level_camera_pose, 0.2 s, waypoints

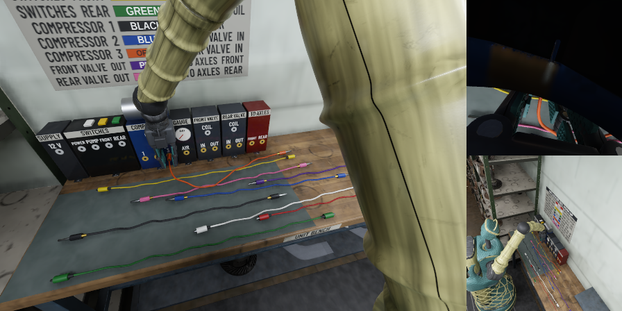R -226 437 528, -2 99 10, 97 0 24, 26. Head -4 39. Camera 500, 0 62 78, 100 0 0
R443609382498599510597500524026 E500500

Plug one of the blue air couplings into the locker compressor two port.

R444608381498599510597500525026
